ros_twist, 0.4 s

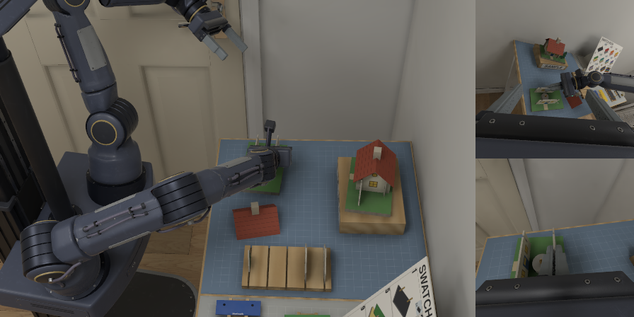R 467 311 864, 1 81 -59, 100 4 7, 2. L 333 433 1094, 76 -43 -48, -23 -87 43, 110. Base. Camera 697 -864 2136, -19 65 -74, 97 22 -6

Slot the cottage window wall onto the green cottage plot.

right_twist: {linear: {x: 0.010, y: -0.002, z: -0.011}, angular: {x: 0.06, y: 0.14, z: 0.00}}
right_gripper: {position: 0.000}
left_twist: {linear: {x: 0.000, y: 0.000, z: 0.000}, angular: {x: 0.00, y: 0.00, z: 0.00}}
left_gripper: {position: 0.110}
cmd_vel: {linear: {x: 0.000, y: 0.000}, angular: {z: 0.000}}
